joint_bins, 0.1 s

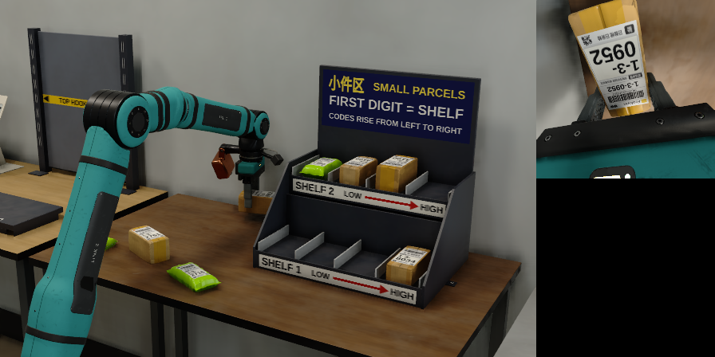R joints -9 21 85 0 73 -106, 852 122 57, 0 0 -100, -91 -41 0, 57. Camera -677 -1233 734, 73 62 -29, 65 -76 0

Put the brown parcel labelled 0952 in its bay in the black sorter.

129 124 129 128 131 147 110
